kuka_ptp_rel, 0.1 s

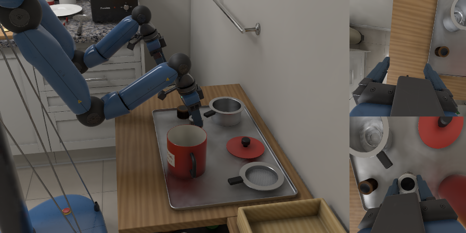R joints 2 18 100 -1 -103 3, 583 -236 78, 26 -3 -97, -9 -100 0, 48. L joints -15 21 110 0 -111 0, 569 85 153, 33 -9 -94, -26 -97 0, 94. Torso joints 665. Base. Camera 119 -1322 802, 29 81 -52, 94 -34 -1

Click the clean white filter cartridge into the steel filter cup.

R: PTP_REL {A1 -1.72, A2 2.28, A3 -1.64, A4 -1.21, A5 -0.71, A6 3.68}
R: GRIP(38.5)
L: PTP_REL {A1 0.01, A2 0.02, A3 -0.08, A4 0.02, A5 0.05, A6 0.00}
